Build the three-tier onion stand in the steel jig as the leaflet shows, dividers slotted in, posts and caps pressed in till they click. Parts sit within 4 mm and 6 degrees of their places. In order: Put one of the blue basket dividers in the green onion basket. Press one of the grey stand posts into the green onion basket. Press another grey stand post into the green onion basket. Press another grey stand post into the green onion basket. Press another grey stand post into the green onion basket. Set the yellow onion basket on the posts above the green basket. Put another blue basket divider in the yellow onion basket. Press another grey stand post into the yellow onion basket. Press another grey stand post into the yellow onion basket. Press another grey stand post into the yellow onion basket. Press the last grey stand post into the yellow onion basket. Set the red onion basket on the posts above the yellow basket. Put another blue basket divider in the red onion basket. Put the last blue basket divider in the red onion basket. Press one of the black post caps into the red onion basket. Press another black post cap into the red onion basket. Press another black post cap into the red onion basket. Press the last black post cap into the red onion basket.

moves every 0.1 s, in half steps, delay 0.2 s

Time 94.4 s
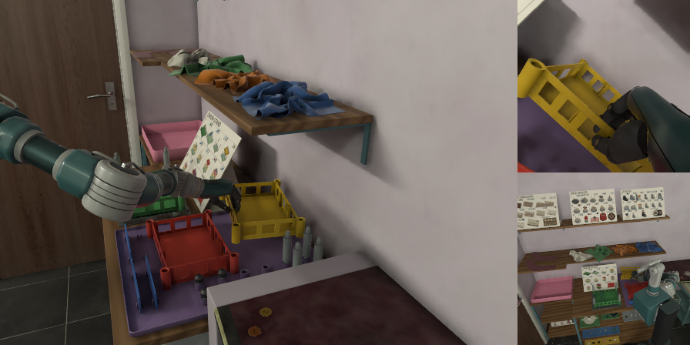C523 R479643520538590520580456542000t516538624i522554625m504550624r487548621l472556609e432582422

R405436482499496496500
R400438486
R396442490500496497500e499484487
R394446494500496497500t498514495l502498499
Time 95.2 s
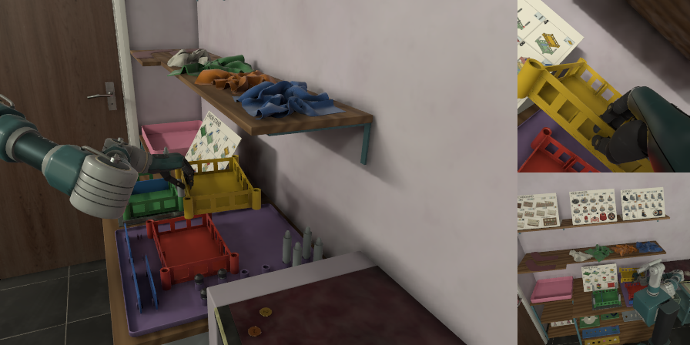C523 R444620515540589523577454545000t516538624i522554625m504551624r487548621l473556609e431577415

R393474548500496497500e510550608
R397482561499494496500e504554626
R404488573499494496500e491556638
R410494579500494497500e479548638
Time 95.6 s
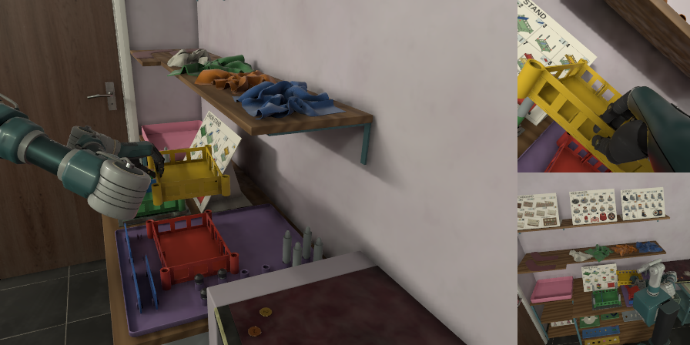C523 R423614521540588524575453547000t516538624i522554625m504551624r487548621l473556609e433585430

R418494585500496497500e471536634
R422498590500496497500e458540625
R427500593502496496500e436558606
R430504593502494496500e426558591
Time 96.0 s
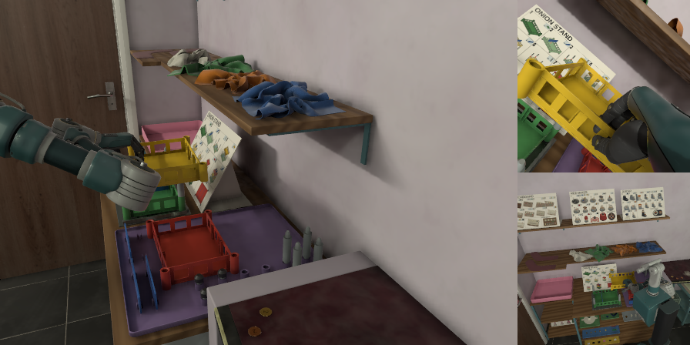C523 R405612537540588525572453551000t516538624i522554625m504551624r487548621l473556609e429595459

R431504595e433534588
R433506593500496497500e442510588
R436514591500496497500e445502580
R442522583502496496500e447504565
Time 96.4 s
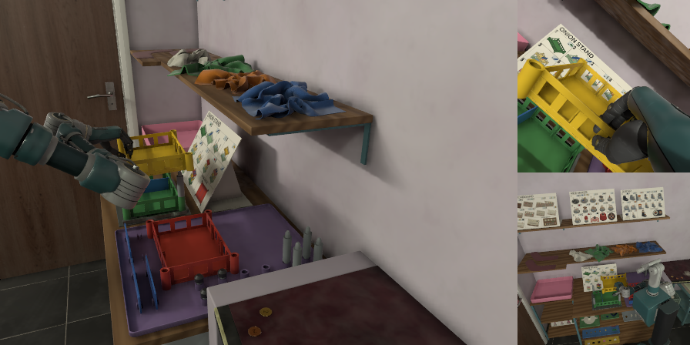C523 R391613556541587526570452553000t516538624i522554625m504551624r487548621l473556609e416605480

R456528559503496497500m500497498l501499499e460506540
R472530535e475508520
R486520515
R494508505
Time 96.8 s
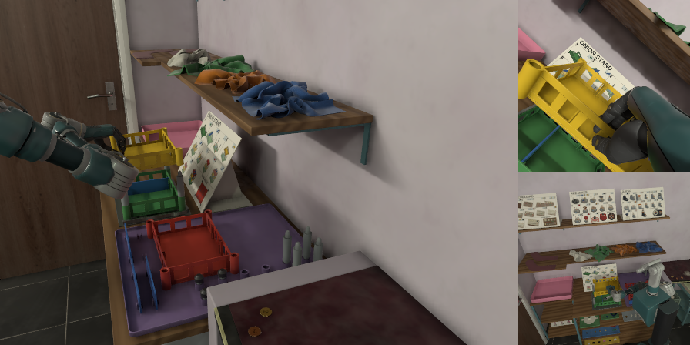C523 R380617573541587527568451554000t516538624i522554625m504550624r487548621l473557609e405606494

Rt498514495m500498499l501499500
hold
hold
hold
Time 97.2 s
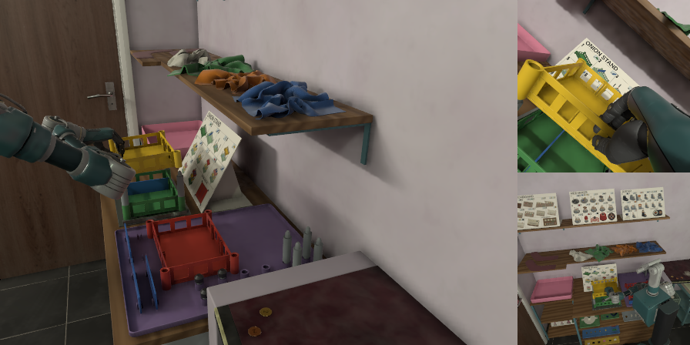C523 R378620575541587528568451554000t516538624i522554625m504550624r487548621l473557609e403607494

hold
hold
R499496498
hold
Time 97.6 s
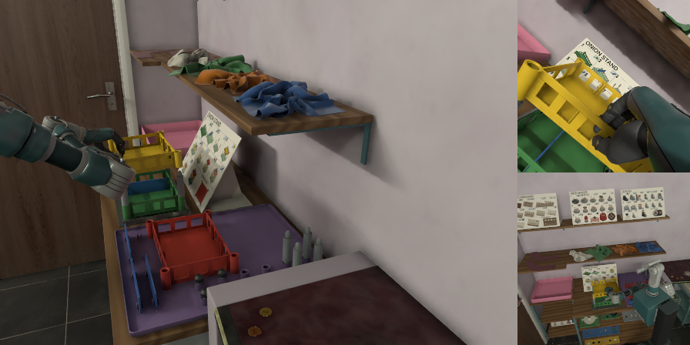C523 R378620575541587528568451554000t516538624i522554625m504551624r487548621l472558609e403607494

hold
R499498498
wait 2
R498494501503504497500
R500492503503506497500
R500490503503506497500
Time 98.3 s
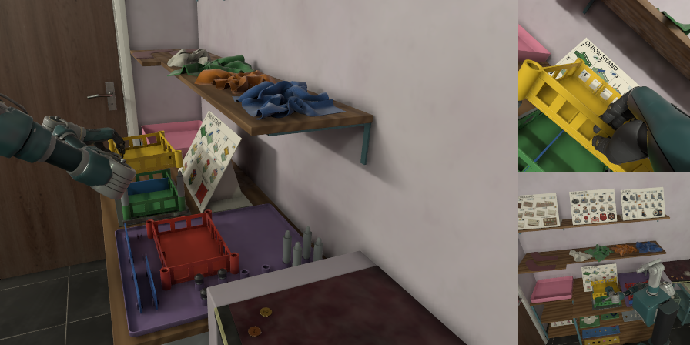C523 R378620575541587528568451554000t516538624i522554625m504551624r487548621l472558609e403607494

R498492501502504499500
R498494501502504499500
R497498500502502499500
hold
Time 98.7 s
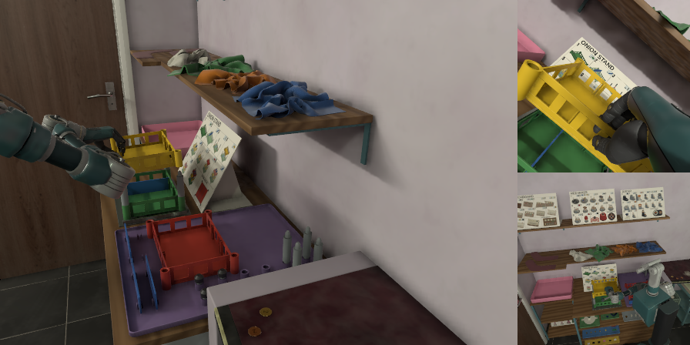C523 R379619576542587527570450551000t516538624i522554625m504551624r487548621l472558609e402607495

hold
hold
R499504498
R499512498502498499500
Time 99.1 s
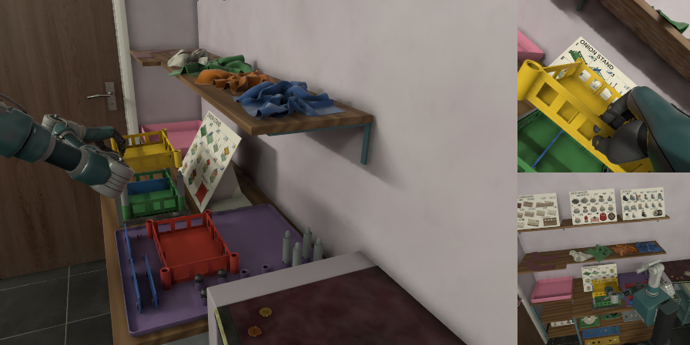C523 R379619576542587527570450550000t516538624i522554625m504551624r487548621l472558609e402607496

R499518498
R497516500
R497514500500500500500
R497510500500500503500
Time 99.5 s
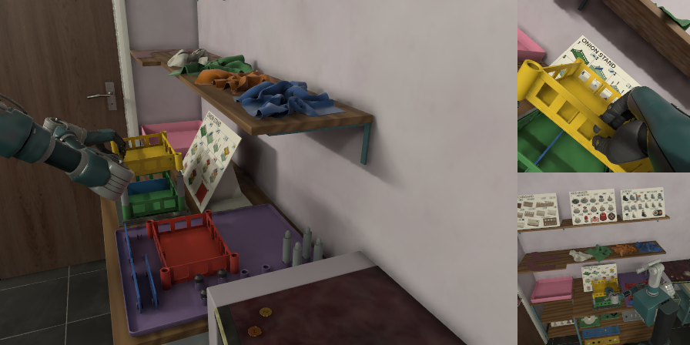C523 R379622576541587528570450551000t516538624i522554625m504551624r487548621l472558609e402608494

R500506500500500503500
R500504500500500503500
R500506500498500501500
R499508498498500501500m501497498l501498499
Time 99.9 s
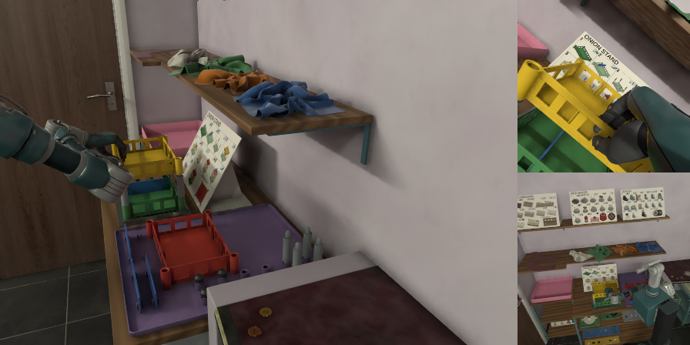C523 R379624576539588527571452551000t516538624i522554625m504551624r487548621l472558609e402609493

R499506498
R499502498
hold
hold
R499502498500500500500t499507498i499495498m500498499l501499500
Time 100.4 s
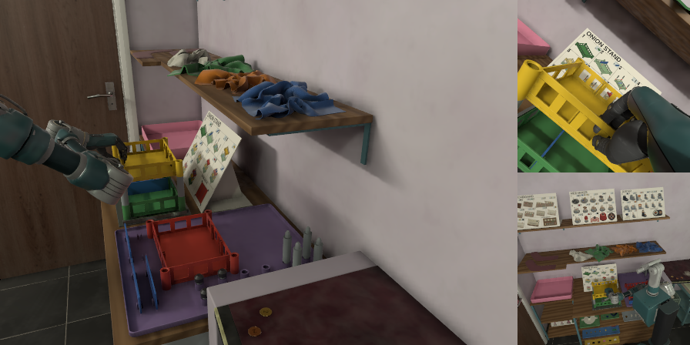C523 R379626576537589527572454552000t516538624i522554625m504551624r487548621l472558609e401610493

R499500498t500499500i500499500m500499500l500499500
Ri500501500m500501500r500501500l500501500
Rt500498500i500501500m500502500r500502500l500502500
R497500500t500498500i500502500m500503500r500503500
R497494500t499497500i500503500m500503500r500504500l500503500
